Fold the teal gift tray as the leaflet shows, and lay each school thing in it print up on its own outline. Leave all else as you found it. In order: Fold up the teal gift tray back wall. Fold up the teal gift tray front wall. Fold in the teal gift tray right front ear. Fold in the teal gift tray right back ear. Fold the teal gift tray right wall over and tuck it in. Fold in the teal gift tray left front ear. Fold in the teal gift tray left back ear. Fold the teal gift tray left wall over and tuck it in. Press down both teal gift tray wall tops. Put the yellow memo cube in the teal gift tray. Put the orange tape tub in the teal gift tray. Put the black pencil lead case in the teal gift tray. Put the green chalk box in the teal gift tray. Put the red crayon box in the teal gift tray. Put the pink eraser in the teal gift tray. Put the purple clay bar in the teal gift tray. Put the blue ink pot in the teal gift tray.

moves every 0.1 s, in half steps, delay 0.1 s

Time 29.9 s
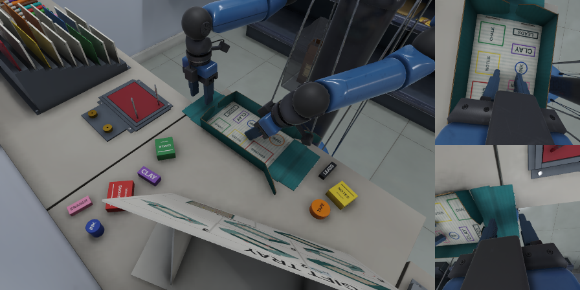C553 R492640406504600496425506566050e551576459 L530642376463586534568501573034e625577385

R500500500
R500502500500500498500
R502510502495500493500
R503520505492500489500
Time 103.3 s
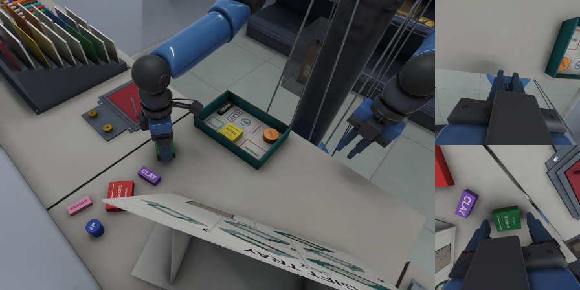C553 R469640358500600500476500597080e518567420 L583626348480598498427487567019e648572408

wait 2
R500498500500500500472
hold
R500500500
hold
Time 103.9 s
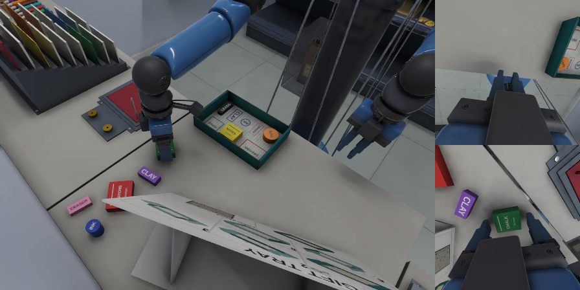C553 R469640358500600500476500597066e518567420 L583626348480598498427487567019e648572408

hold
hold
hold
R500498500500500500496
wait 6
R500486500
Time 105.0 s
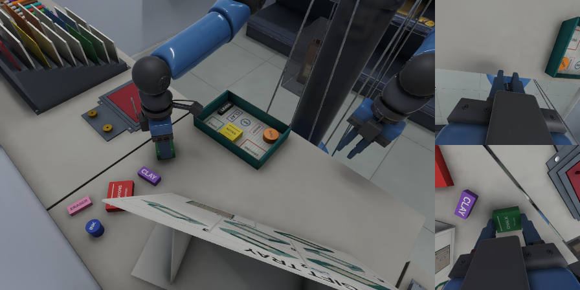C553 R469640358500600500476500597056e518567420 L583626348480598498427487567019e648572408

R500472500
R502460500
R504454503500502500500
R513462510500514500500
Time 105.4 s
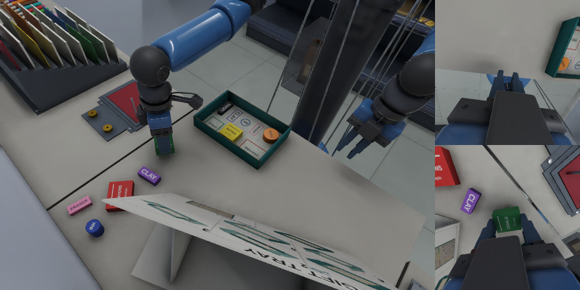C553 R469632358499600499477500597056e519568421 L583626348480598498427487567019e648572408

R523474520500528498500
R534480527500534498500
R542480532500534500500
R546484535500534500500
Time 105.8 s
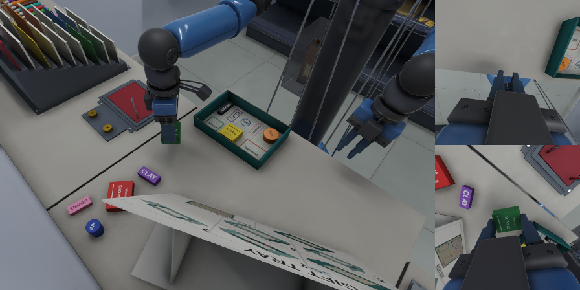C553 R477627364500600499501501600056e525572428 L583626347480598498427487567019e648572408

R547490537500536500500
R547496537500536500500
R548498535500534498500
R548500535500534498500
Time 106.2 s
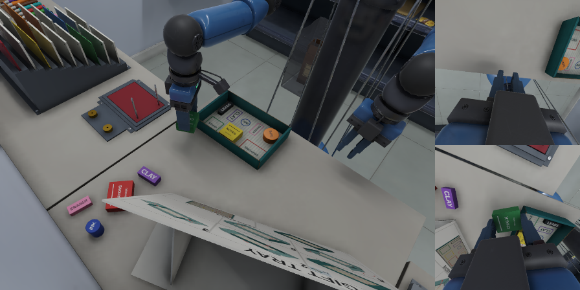C553 R486625371499600499525501597056e531574435 L583626348480598498427487567019e648572408

R547500537500534500500
R547500537500534500500
R546500535500534498500
R536500527500534498500
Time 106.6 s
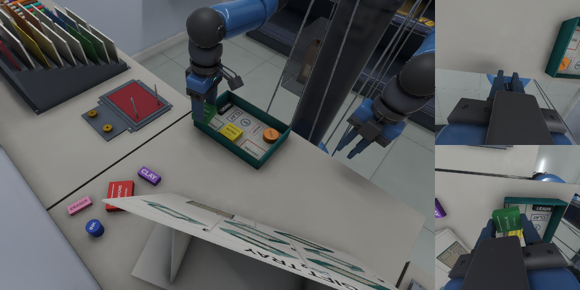C553 R498625380500600499552501585056e540577447 L583626348480598498427487567019e648572408

R525500520500532500500
R513500510500520500500
hold
R500500500
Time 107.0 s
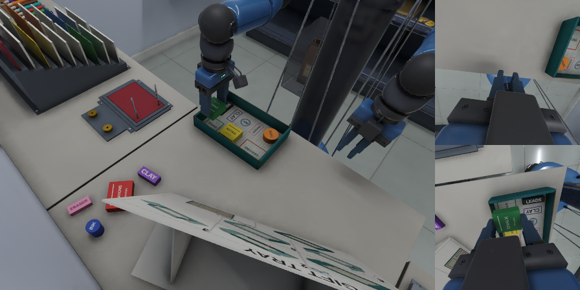C553 R501626383500600499565501576056e543577451 L583626348480598498427487567019e648572408

hold
R500504500
R503526505
R503550507
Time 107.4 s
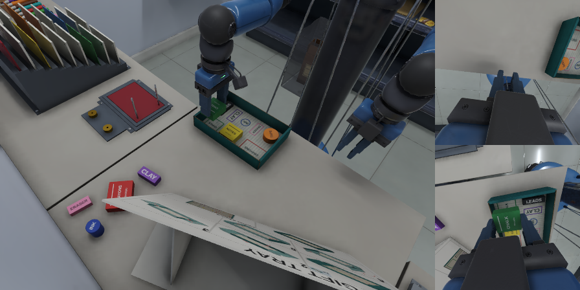C553 R501628383500600499565500576056e543577451 L583626348480598498427487567019e648572408

R500556502
R496546497
R497532495
R498518498500500500510
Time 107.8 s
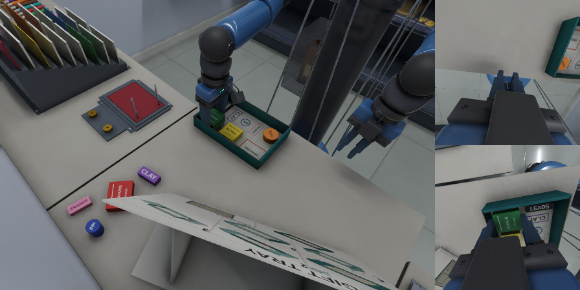C553 R501639383500600500565500576056e543577451 L583626348480598498427487567019e648572408

R500508500500500500504
hold
hold
hold
